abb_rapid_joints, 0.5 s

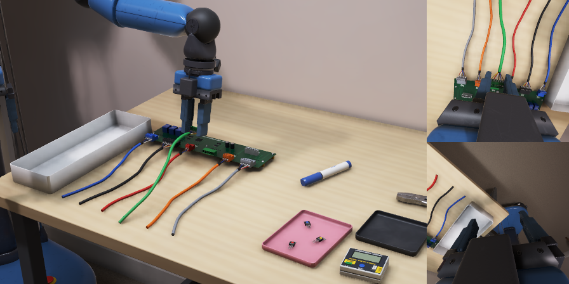R joints -31 29 73 0 -102 31, 527 60 164, 0 0 -100, 0 -100 0, 94. L joints 35 30 58 12 -87 -88, 543 484 95, 14 -17 -98, -80 -60 0, 30. Torso joints 792. Camera 1896 79 723, -86 28 -42, 33 94 -4
T_ROB_R: MoveAbsJ [-31.5,28.7,73.5,0.0,-102.2,31.3], vmax, fine, tool0;
T_ROB_R: g_MoveTo 94.0;
T_ROB_L: MoveAbsJ [35.1,30.1,58.0,12.5,-87.4,-88.4], vmax, fine, tool0;
T_ROB_L: g_MoveTo 29.8;
Set_torso [792.0];

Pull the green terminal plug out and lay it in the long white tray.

T_ROB_R: MoveAbsJ [-31.3,28.7,73.5,0.0,-102.2,31.2], vmax, fine, tool0;
T_ROB_L: MoveAbsJ [37.9,29.6,63.7,19.9,-93.5,-89.9], vmax, fine, tool0;
T_ROB_L: g_MoveTo 16.1;
